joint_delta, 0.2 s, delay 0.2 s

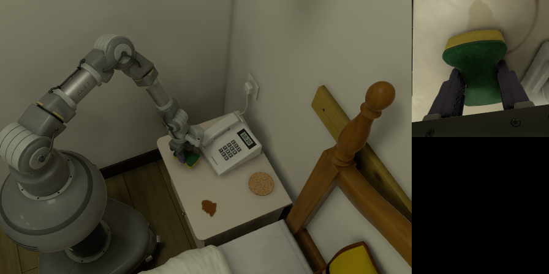R joints 12 76 -29 99 72 19 15, 393 -296 27, -4 -16 -99, 97 -26 0, 44. Torso joints 14. Camera -270 -628 1377, 49 18 -85, 37 -93 1

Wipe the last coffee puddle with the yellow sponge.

R626473520521533476339498
